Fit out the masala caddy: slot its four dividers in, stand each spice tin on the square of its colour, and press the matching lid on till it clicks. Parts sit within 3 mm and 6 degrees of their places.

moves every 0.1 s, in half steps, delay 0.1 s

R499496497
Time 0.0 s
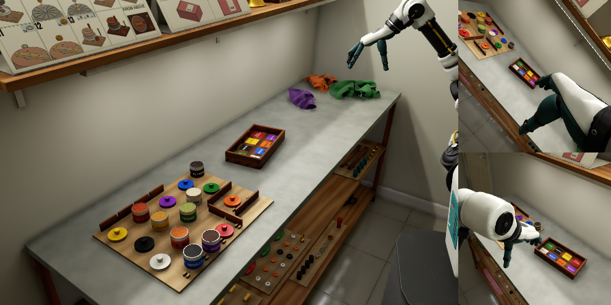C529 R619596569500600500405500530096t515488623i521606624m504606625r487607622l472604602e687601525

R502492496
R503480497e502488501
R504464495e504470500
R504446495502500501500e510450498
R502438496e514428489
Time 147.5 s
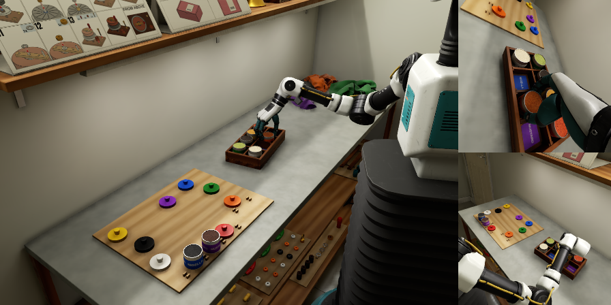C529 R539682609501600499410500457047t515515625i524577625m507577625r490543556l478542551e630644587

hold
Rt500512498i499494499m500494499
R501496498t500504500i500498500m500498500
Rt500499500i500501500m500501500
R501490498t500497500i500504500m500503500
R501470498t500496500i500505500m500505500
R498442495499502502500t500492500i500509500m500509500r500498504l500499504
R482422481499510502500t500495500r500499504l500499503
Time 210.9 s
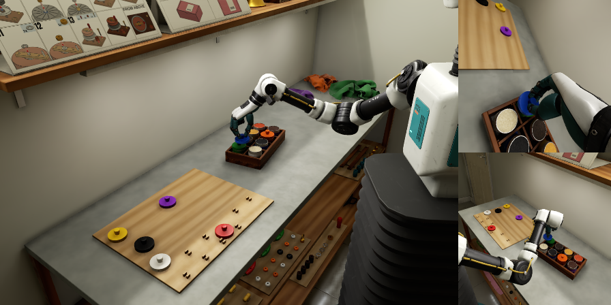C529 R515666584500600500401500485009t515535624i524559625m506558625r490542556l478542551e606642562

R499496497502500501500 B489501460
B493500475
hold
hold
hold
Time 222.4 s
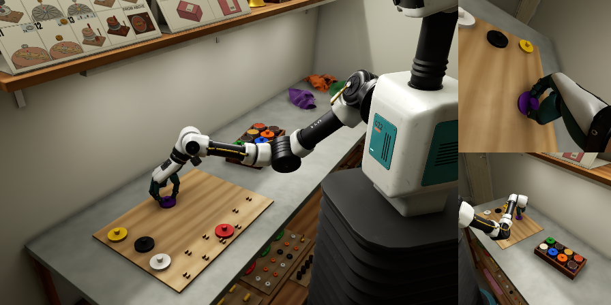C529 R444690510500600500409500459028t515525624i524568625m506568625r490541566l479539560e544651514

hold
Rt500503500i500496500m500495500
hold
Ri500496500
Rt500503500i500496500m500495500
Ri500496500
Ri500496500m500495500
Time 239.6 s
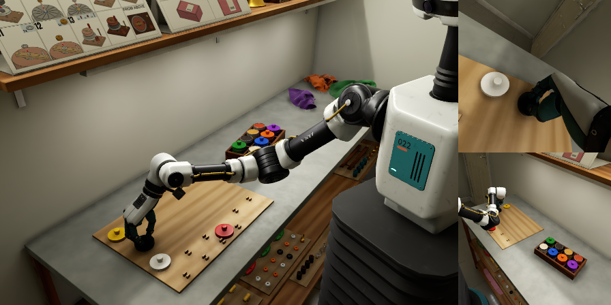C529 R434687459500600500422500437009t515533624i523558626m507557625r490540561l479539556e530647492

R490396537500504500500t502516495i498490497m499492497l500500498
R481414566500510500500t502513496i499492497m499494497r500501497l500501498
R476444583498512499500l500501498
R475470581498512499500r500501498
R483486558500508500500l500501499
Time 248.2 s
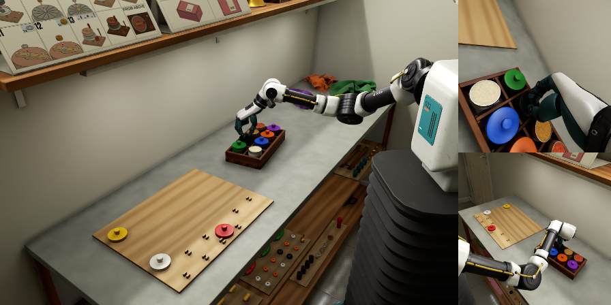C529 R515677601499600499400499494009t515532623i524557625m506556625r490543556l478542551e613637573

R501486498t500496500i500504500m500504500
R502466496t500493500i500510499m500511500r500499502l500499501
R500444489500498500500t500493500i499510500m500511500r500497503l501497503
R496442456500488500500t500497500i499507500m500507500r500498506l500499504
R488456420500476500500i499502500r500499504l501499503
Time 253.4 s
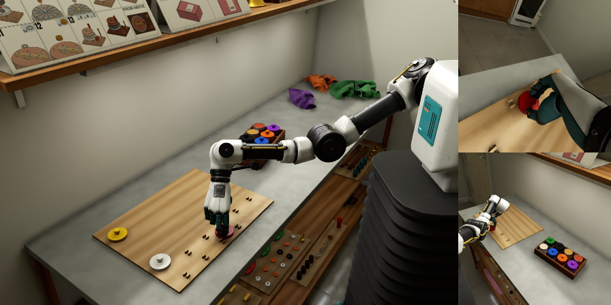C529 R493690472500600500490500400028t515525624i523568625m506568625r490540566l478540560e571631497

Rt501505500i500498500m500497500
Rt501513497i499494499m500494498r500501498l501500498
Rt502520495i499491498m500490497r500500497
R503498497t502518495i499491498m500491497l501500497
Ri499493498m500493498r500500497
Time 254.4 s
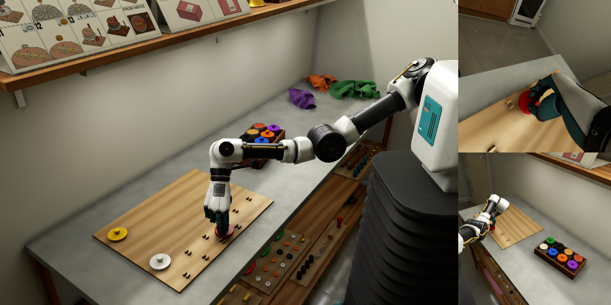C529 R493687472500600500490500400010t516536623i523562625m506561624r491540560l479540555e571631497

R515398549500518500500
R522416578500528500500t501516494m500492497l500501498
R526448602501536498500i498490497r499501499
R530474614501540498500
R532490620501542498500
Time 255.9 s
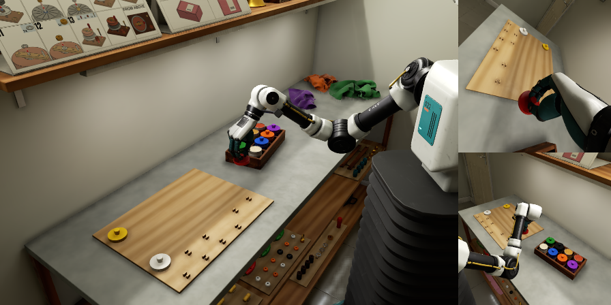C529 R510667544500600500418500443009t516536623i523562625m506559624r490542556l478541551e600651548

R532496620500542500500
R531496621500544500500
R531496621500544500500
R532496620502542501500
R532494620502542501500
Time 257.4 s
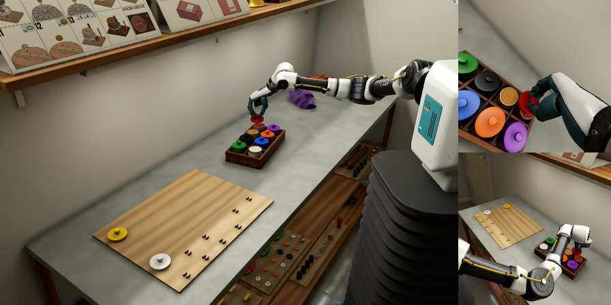C529 R530666629500600500409500541009t516536623i523562625m506559624r490542556l478541551e625624585

hold
R501496498500500500500i498489496m500493497r500501500
R502496496
hold
hold
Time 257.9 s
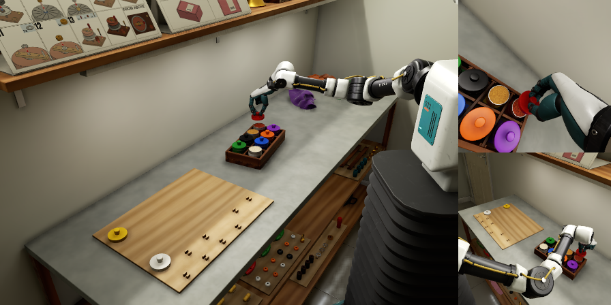C529 R531666633500600500411500545009t516536623i523562625m506559624r490543556l478541551e624624585

hold
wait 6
R507502494505500504500
R511508490511500509500
R519516487517500516500
R522522481520500520500
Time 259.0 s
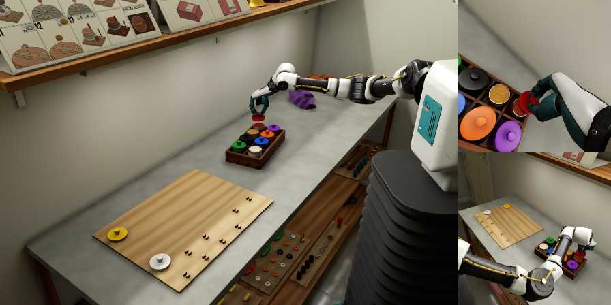C529 R531668633498600503411497545009t516536623i523562625m506559624r490543556l478541551e628623586

R520522480518500519500
R515518481513498515500
R508516488507498508500
R502516495
R497512501498500499500
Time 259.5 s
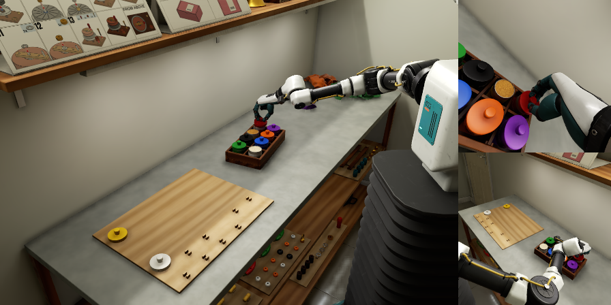C529 R535673630485598515412480543009t516536623i523562625m506559624r490543556l478541551e640616590

R495504506495502496500t500515494
R493502510487502490500
R493502510481502483500
R495504506478500481500
R495506502481498483500
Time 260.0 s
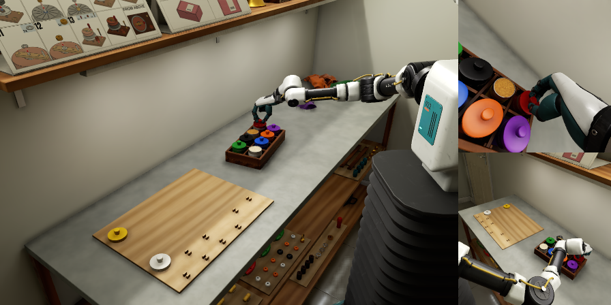C529 R533675632491599509412488545009t515536623i523561625m506559624r490543556l478541551e634624586

R495512498489498491500
R495516496
R498518495
R500526496
R500532496
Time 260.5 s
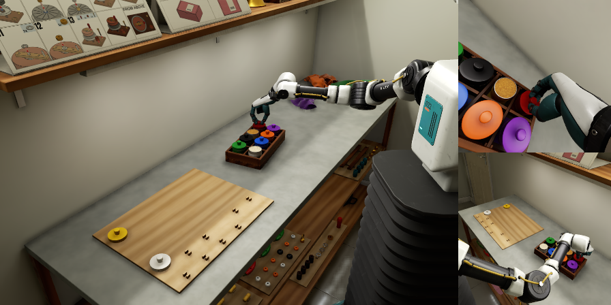C529 R532677632498600500411498545009t515536623i523561625m506559624r490543556l478541551e626629583

R502536496t503516494i499491497m500493497
hold
hold
R500522496
R500506496
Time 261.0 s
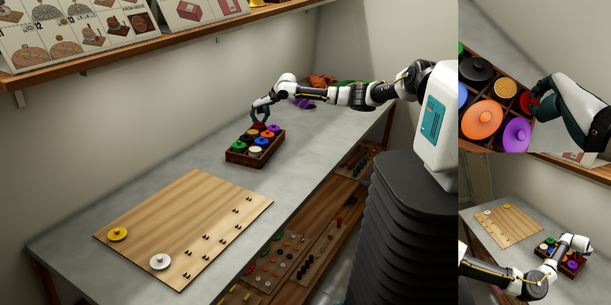C529 R532677632497600501411497545009t515535622i523560624m506558624r490543556l478541551e624630582

R501490494
R501474494
R501464494
R502462495
R504474495
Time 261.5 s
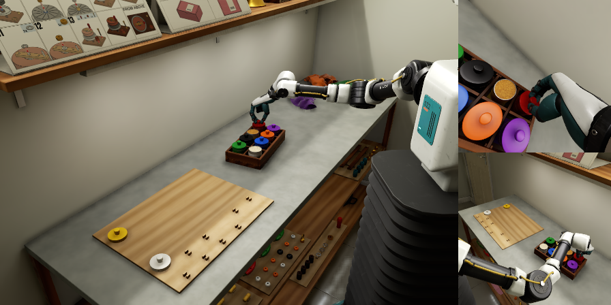C529 R532675632499600500411499545009t516535622i523561625m506558624r490543556l478541551e626627584

R503484497
hold
Rt501516495
hold
hold
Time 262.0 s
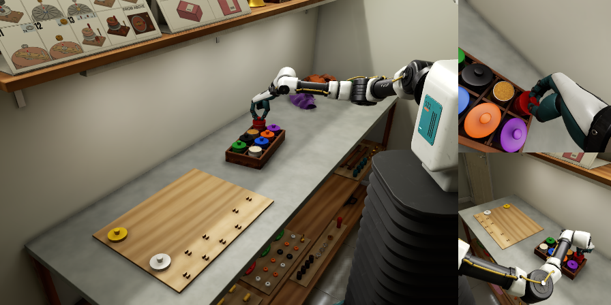C529 R532672632499600500411499545009t516535622i523561625m506558624r490543556l478541551e627625585

hold
R501510498
R500524500
R501530498
R501520498
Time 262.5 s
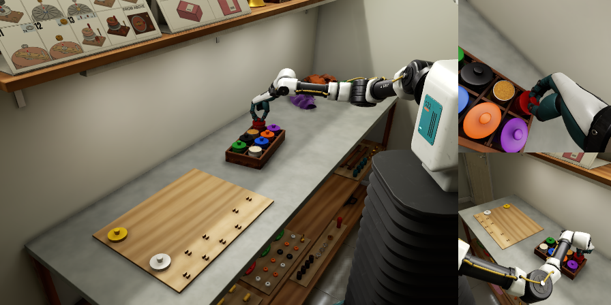C529 R532674632499600500411499545009t516536623i523561625m506559624r490543556l478541551e626627584

hold
hold
hold
Rt500508498i499495499m500496499
Rt500499500i500499500m500499500
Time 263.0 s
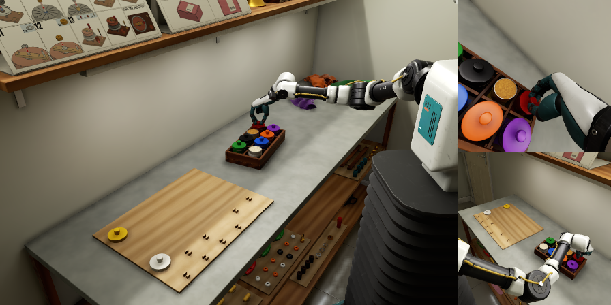C529 R532677632498600500411499545009t515536623i523561625m506559624r490543556l478541551e626629583

R503492497t500498500i500502500m500502500
R503486497t500496500i500504500m500504500
R502464496t500494500i500506500m500507500r500499502l500499501
R499442487t500493500i500505500m500507500r500498504l500499504
R495440452t500495501m500505501r500499503l500499503
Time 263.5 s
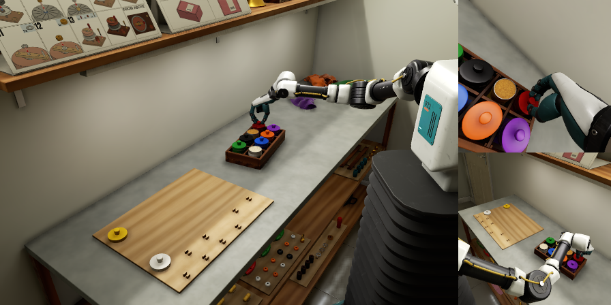C529 R532675632499600500411499545018t515531623i523565625m506563624r490543557l478541552e626627584

R491456413r500499506l501498503
R488478381l501499504
R485488373499502497500r500499505l501499504
R484498370r500500502
R482496374r500500502l500500502
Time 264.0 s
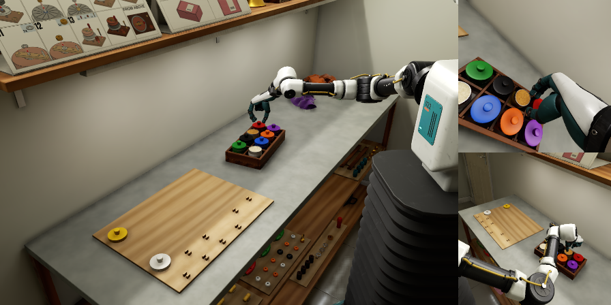C529 R530667613499600500411499545027t515526624i524568625m506568625r490541564l479539558e632625586

R484498390
R489496412
R493498447
hold
hold
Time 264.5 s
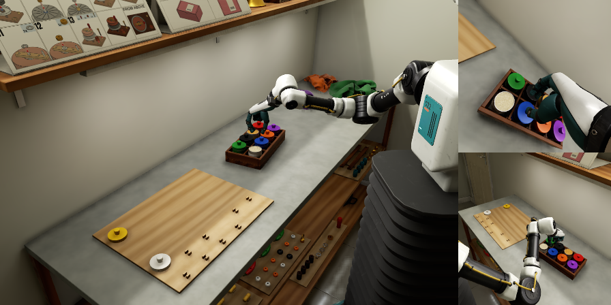C529 R527666590500600500411500546027t515526624i524568625m506568625r490541566l479539560e627640575

hold
hold
hold
hold
B503503507
B509509518
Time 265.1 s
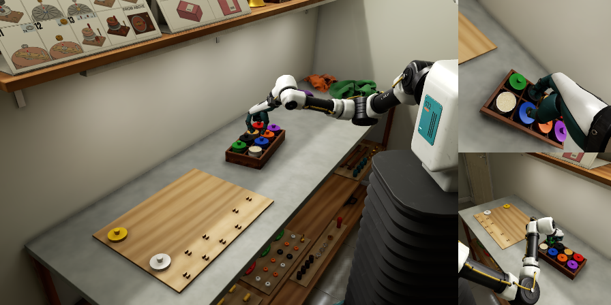C529 R527667589500600500411500546027t515526624i524568625m506568625r490541566l479539560e626641575

B515517533
B521524545
B526530556
B530534564
B532539573
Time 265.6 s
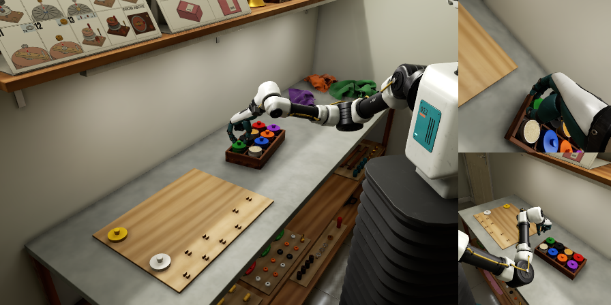C529 R504667564500600500406500534027t515526624i523568625m506568625r490541566l479539560e605641562

B533541577
B534542579
B535541579
B534540576
B531537570
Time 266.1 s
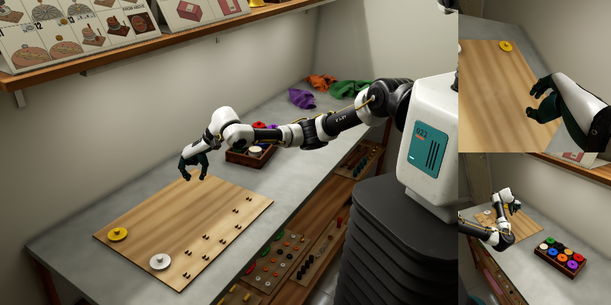C529 R467667500500600500400500508027t515526624i523568625m506568625r490541566l479539560e564641526

B528533562
B523527551
B518521540
B512514527
B506507515
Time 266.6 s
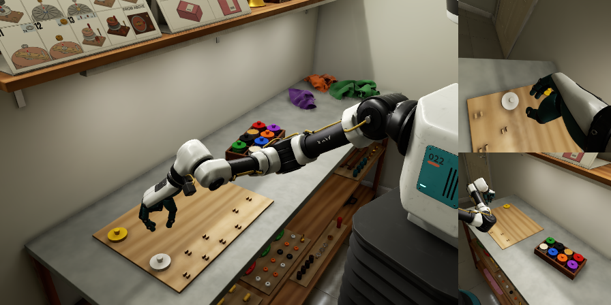C529 R451667445500600500401500486027t515526624i523568625m506568625r490541566l479539560e541640492

hold
hold
hold
hold
hold
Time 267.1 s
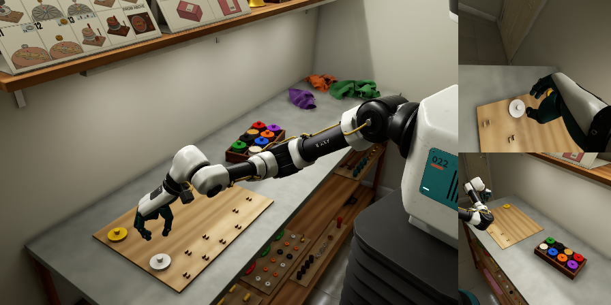C529 R450667440500600500401500484027t515526624i523568625m506568625r490541566l479539560e539640487

R502496496
hold
hold
R502498501
hold
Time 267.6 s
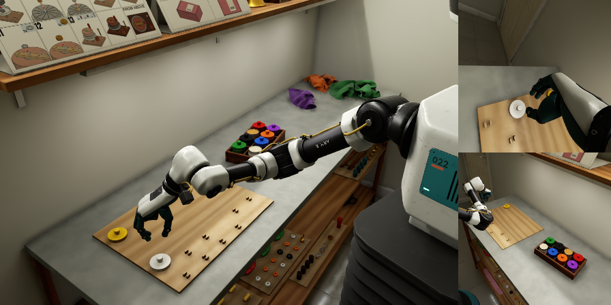C529 R450667439500600500401500484027t515526624i523568625m506568625r490541566l479539560e539641487

hold
hold
R501516503
R501540507
R500572509
R499588506500498500500
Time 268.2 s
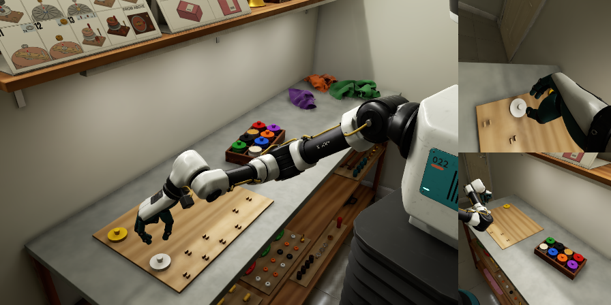C529 R449672440500600500401500484027t515526624i523568625m506568625r490541566l479539560e540642487

R501586503
R502566501
R503542499
R503524499
R501510498
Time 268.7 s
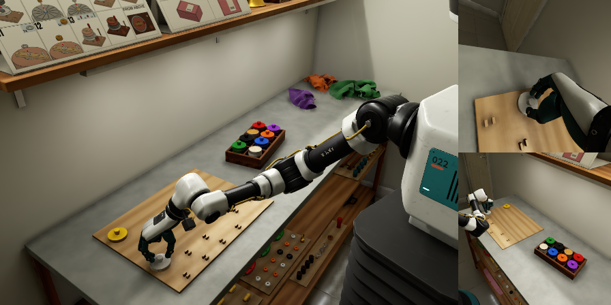C529 R449689441500600500401500483027t515526624i523568625m506568625r490541566l479539560e545649482

hold
hold
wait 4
R500496500
hold
hold
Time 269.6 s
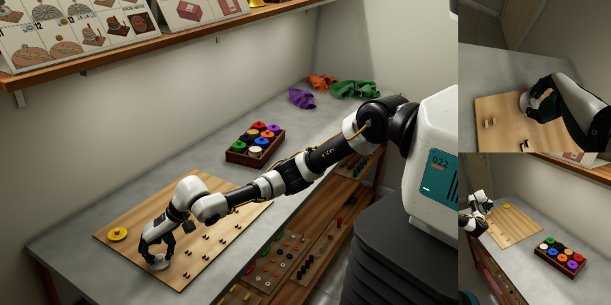C529 R449690441500600500401500483027t515526624i524568625m506568625r490541566l479539560e545650481

hold
Rt500505500i500496500m501495500
hold
Rt500505500i500496500m500495500
Rt500504500i500496500m500495500
Rt500504500i500496500m500495500
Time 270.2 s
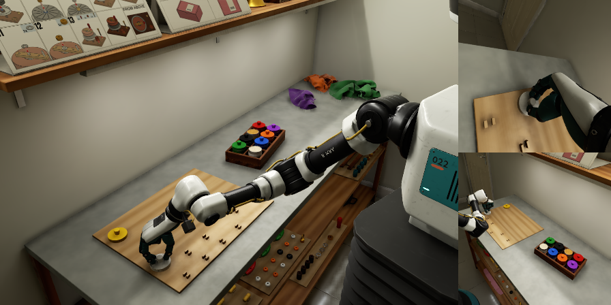C529 R449690441500600500401500483018t515530624i524564625m507563625r490541566l479539560e545650481

Rt500504500i500496500m500495500
Rt500499500i500496500
Rt500502499i500499500m500498499
Rt501510497i499497499m500496498r500500499l500500499
Rt502519494i499494498m499493497r500500497l501500497
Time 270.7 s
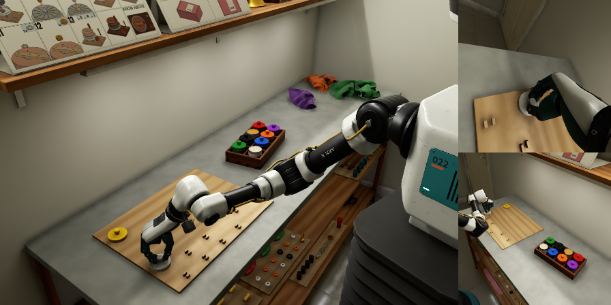C529 R449690441500600500401500483013t515531625i524560625m506558626r490541566l479539560e545650481

R502492501t502523492i499491497m499490496
R503470499t501521492m499490495r500500497l501501497
R501440498i498489496m500490495r500500497l501500497
R498408495
R492390490r500500497l500500498
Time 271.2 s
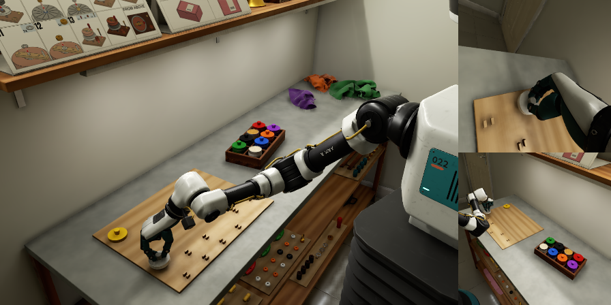C529 R449685441500600500401500483008t516536624i524560625m506558625r490541562l479540556e544648483

R482402481502502501500
R474430475r499500497l500500498
R480462480500502500500
Rr500501498l500501498
R501494498
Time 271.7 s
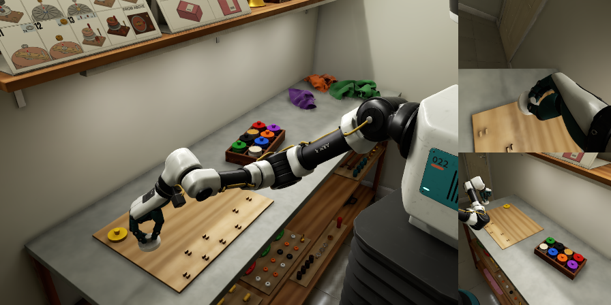C529 R445667437500600500401500484008t516535624i524560625m506558625r490540558l479539553e536644478

hold
Rr499501499l500501499
B498499497
B494496489
Rr500501499l500501500 B488491477
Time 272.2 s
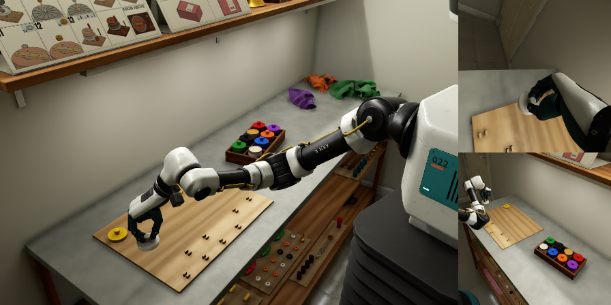C529 R444667438500600500401500484008t516535624i524560625m506558625r490542557l478541551e536644479

B482486464
B476482452
B471479442
B467477435
B464475429
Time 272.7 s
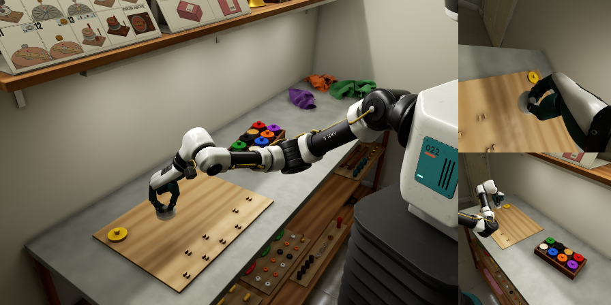C529 R454667474500600500400500498008t516535624i524560625m506558625r490543556l478542551e551643502

B461474424
B461473424
B462474426
B464475429
B466477434
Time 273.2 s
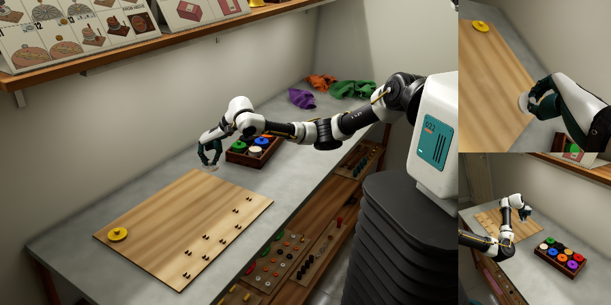C529 R486667536500600500403500525008t516535624i524560625m506558625r490543556l478542551e586644538

B470479441
B475482451
R499498497 B481486461
Rt501519493i497488495m499491496 B487491474
B494496487
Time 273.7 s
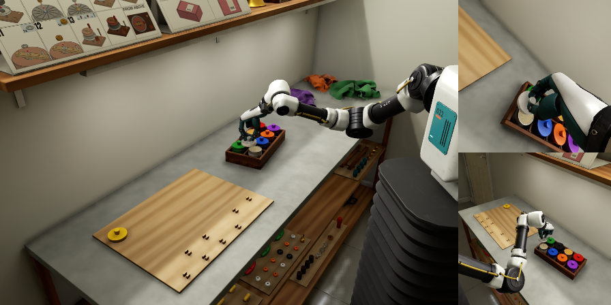C529 R520666576499600500410500543008t516535624i524560625m506558625r490543556l478542551e618644558

hold
hold
hold
hold
hold
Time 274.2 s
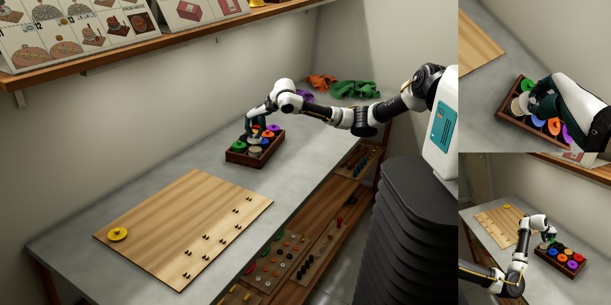C529 R523667580500600500411500545008t515535624i523560625m506557625r490543556l478542551e622644559

hold
hold
hold
hold
R501498498
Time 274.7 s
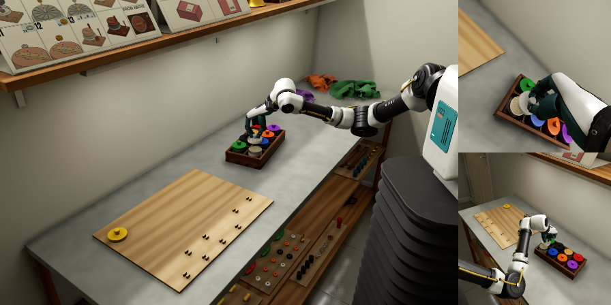C529 R524667580500600500411500545008t515535624i523560625m506557625r490543556l478542551e622644559

hold
hold
hold
R505502494504500506500
R509508489508500512500
R514516484513500519500
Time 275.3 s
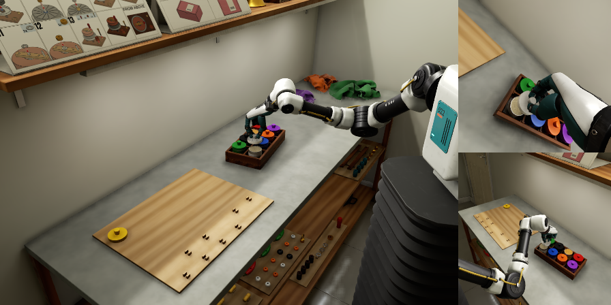C529 R524667580499600501411499546008t515535624i523560625m506557625r490543556l478542551e623644559

R515520481516500523500
R514520480514500522500
R510516483511498518500
R505516489
R502518495
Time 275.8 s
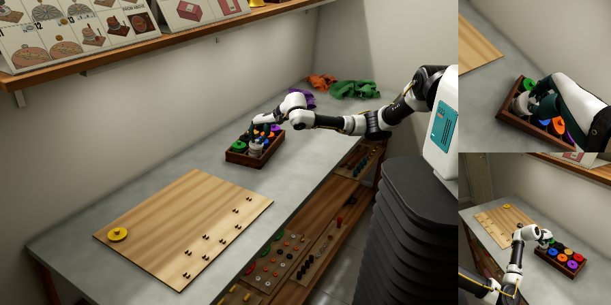C529 R526672577483598511413480544008t515535624i523560625m506557625r490543556l478542551e634648558

R497514501498500499500
R491506505496500494500
R488502508491500485500
R488502508486502478500
R491504505485502476500
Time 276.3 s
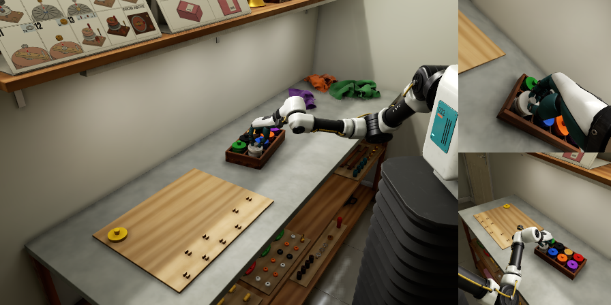C529 R525675578485598510412483544008t515535624i523560625m506557625r490543556l478542551e632650557

R495506502487500481500
R497510501492498488500
R499516502
R502522501t500519493
R503530499
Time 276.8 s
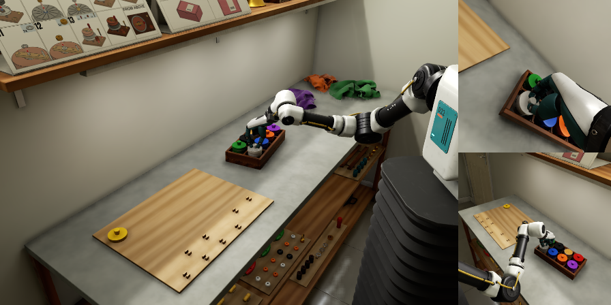C529 R524677578498600501411498545008t515535624i523560625m506557625r490543556l478542551e624649555

R502534501
R502538501t502521492i499491497m500491495
R502540501
R502538501499502497500
R500526500
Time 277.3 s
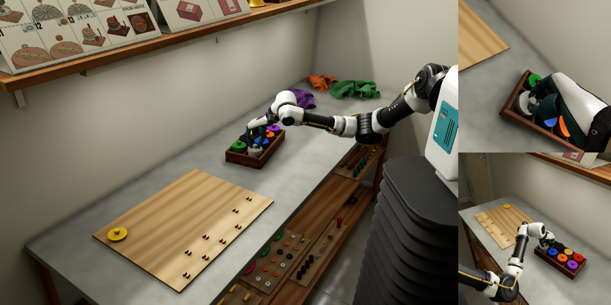C529 R524677578498600501410497544008t516535624i524560625m506557624r490543556l478542551e624649555

R500510500
R501494498
R501478498
R502468496
R502464496
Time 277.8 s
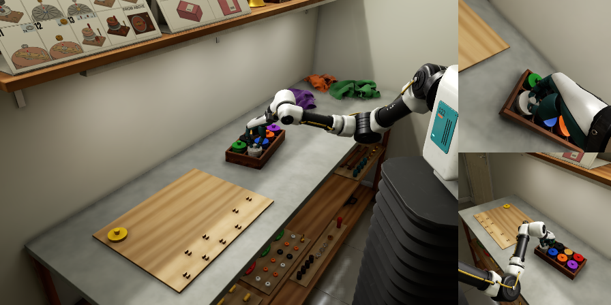C529 R524677579499600500411499545008t516535624i524560625m506557624r490543556l478542551e624648556

R502474495
R502484496
hold
hold
hold
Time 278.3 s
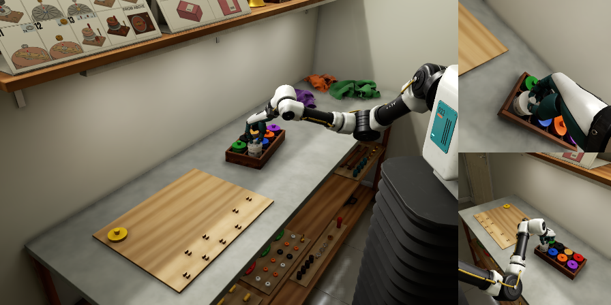C529 R524672578499600501411499545008t516535624i524560625m506557625r490543556l478542551e623647557

R503510499
R503524499
R503528497
R503520497
hold
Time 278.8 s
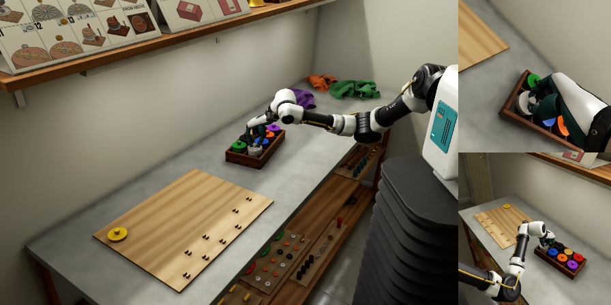C529 R524676578499600501411499545008t516535624i524560625m506557625r490543556l478542551e624648556

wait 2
R501498498t501510497i499495498m500495498
R501496498t500499500i500499500m500499500
R501492498t500498500i500502500m500502500
R501486498t500496500i500504500m500504500
R501466498t500493500i500508500m500509500r500499502l500499501
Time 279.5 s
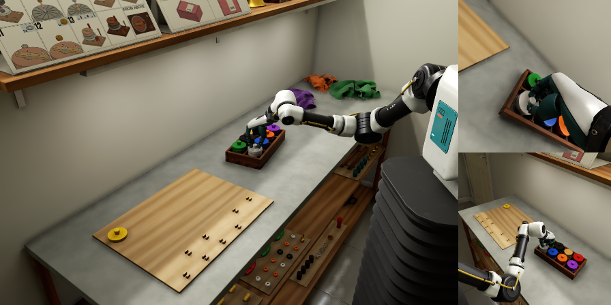C529 R524677578499600501411499545013t516533624i525562625m506559625r490543556l478542551e624649556

R493446497t499493500i499507500m500509500r500497503l501498505
R461444493500506500500i499503500m500506500r500498506l500499503
R424456490500514500500r500499504l501499506
R396476484498518499500r500500503l501499504
R386488481501518498500r500500502
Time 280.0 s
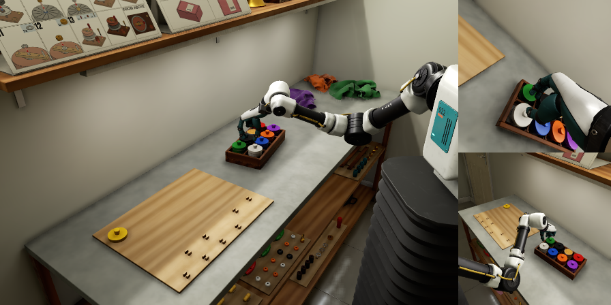C529 R515667578499600500413499550027t515526624i524568625m506568625r490540562l478540556e614648552

R398496483501516498500r500500502l500500502
R423496485501512498500r500500502l500500502
R458496492r500500502
Rr500500502
hold
